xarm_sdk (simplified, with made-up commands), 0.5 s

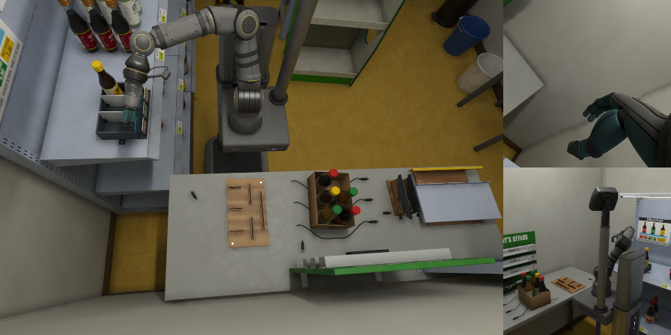R 212 -369 357, 31 -29 -91, 93 -11 35, 46, tips 13 10 104, 18 69 106, 4 68 105. Base. Camera 650 -109 1098, -34 11 -93, 7 99 9
arm.set_servo_cartesian([212.4, -369.3, 357.1, 159.0, 13.6, 78.1])
arm.set_gripper_position(488)
arm.move_thumb(12.8, 9.6, 104.4)
arm.move_index(17.7, 68.8, 105.6)
arm.move_middle(3.6, 68.3, 105.2)
base.move(0.0, 0.0, 0.0)

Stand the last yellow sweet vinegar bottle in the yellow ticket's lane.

arm.set_servo_cartesian([305.5, -261.8, 340.0, 158.7, 13.0, 100.8])
arm.move_thumb(12.7, 9.7, 104.4)
arm.move_index(17.8, 68.8, 105.6)
arm.move_middle(3.6, 68.4, 105.2)
